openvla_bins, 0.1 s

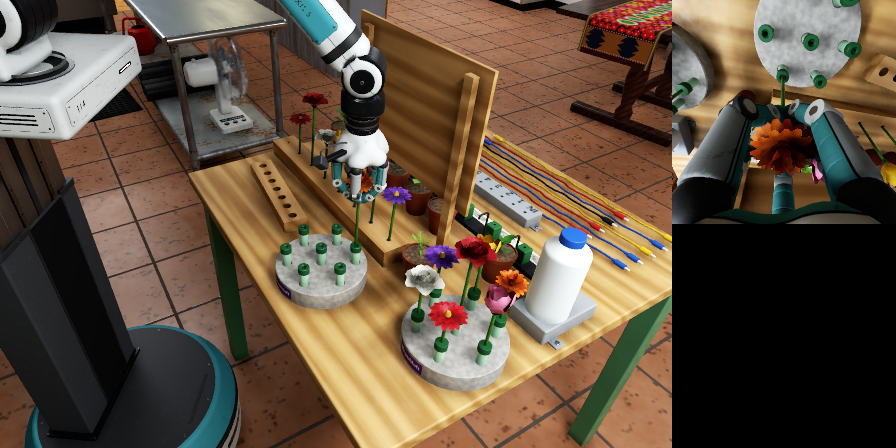R 44 -56 988, -1 77 64, 20 -62 75, 1, tips 0 -10 143, 8 -3 144, 4 5 144, -6 7 144, -8 -4 143. Base. Camera 1578, 1 -79 -61

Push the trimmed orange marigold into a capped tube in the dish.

127 132 131 128 128 128 0 128 128 128 128 128 128 128 128 128 128 128 128 128 128 128 128 128 128
